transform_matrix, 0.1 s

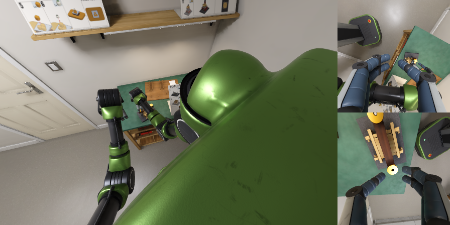R 619 -360 994, -6 10 -99, -87 48 10, 36, tips 0 -27 145, 12 26 146, -12 26 146. L 499 -176 1242, -1 0 -100, 94 -33 -1, 16, tips 0 17 146, 12 -16 146, -12 -16 147. Base. Head -54 57. Camera 76 -58 1814, 32 -43 -84, -81 -59 0
right matrix: -0.488 -0.871 -0.062 0.619 -0.871 0.481 0.102 -0.360 -0.059 0.104 -0.993 0.994; gripper: 0.036; thumb: 0.000 -0.027 0.145; index: 0.012 0.026 0.146; middle: -0.012 0.026 0.146
left matrix: 0.331 0.944 -0.009 0.499 0.944 -0.331 0.000 -0.176 -0.002 -0.008 -1.000 1.242; gripper: 0.016; thumb: 0.000 0.017 0.146; index: 0.012 -0.016 0.146; middle: -0.012 -0.016 0.147
base: 0.000 0.000 0.000
head: -0.936 1.003

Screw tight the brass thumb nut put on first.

right matrix: -0.402 -0.914 -0.065 0.619 -0.916 0.401 0.028 -0.358 0.001 0.070 -0.998 0.982; thumb: 0.000 -0.026 0.145
left matrix: 0.331 0.944 -0.008 0.499 0.944 -0.331 0.000 -0.176 -0.003 -0.007 -1.000 1.243; gripper: 0.017
